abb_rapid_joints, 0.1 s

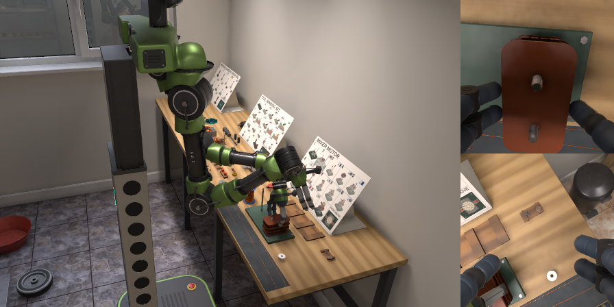R joints 31 -1 131 48 -104 99, 475 -334 286, 40 -12 -91, -41 -91 -6, 66, tips 0 -42 145, 12 41 147, -12 41 146. L joints -41 19 75 31 -71 126, 452 -163 80, -3 2 -100, -1 -100 -2, 59, tips 0 37 145, 12 -40 146, -12 -38 147. Torso joints 699. Base. Camera -198 -1322 1074, 31 83 -47, 94 -34 3
T_ROB_R: MoveAbsJ [30.8,-0.6,131.0,48.0,-104.0,98.6], vmax, fine, tool0;
T_ROB_R: g_MoveTo 65.9;
T_ROB_R: Set_thumb [0.0,-42.3,145.1];
T_ROB_R: Set_index [11.5,40.9,146.6];
T_ROB_R: Set_middle [-11.5,40.6,146.3];
T_ROB_L: MoveAbsJ [-41.0,19.0,74.6,31.2,-70.6,126.5], vmax, fine, tool0;
T_ROB_L: g_MoveTo 59.2;
T_ROB_L: Set_thumb [0.0,37.3,145.3];
T_ROB_L: Set_index [11.5,-39.7,146.4];
T_ROB_L: Set_middle [-11.5,-38.3,146.8];
Set_torso [699.1];
Set_base [0.0,0.0,0.0];

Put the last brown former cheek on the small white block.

T_ROB_R: Set_thumb [0.0,-42.5,145.1];
T_ROB_R: Set_index [11.5,41.9,146.6];
T_ROB_R: Set_middle [-11.5,40.2,146.3];
T_ROB_L: MoveAbsJ [-41.0,19.0,74.5,31.2,-70.5,126.4], vmax, fine, tool0;
T_ROB_L: g_MoveTo 66.4;
T_ROB_L: Set_thumb [0.0,41.0,145.3];
T_ROB_L: Set_index [11.5,-42.3,146.4];
T_ROB_L: Set_middle [-11.5,-41.5,146.8];
